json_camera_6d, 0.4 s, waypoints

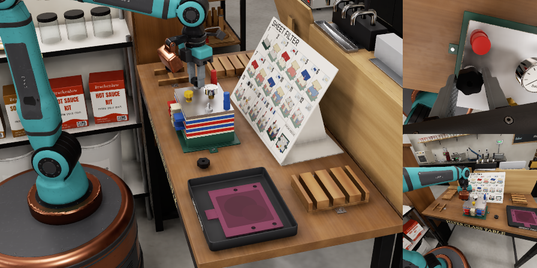R -14 -162 1718, 4 85 53, 61 40 -69, 34. Camera 897, -4 -85 -52
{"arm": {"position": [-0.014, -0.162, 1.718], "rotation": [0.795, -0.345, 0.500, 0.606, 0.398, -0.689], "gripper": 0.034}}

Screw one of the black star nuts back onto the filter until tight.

{"arm": {"position": [-0.014, -0.162, 1.719], "rotation": [0.994, -0.088, 0.060, 0.097, 0.516, -0.851], "gripper": 0.044}}
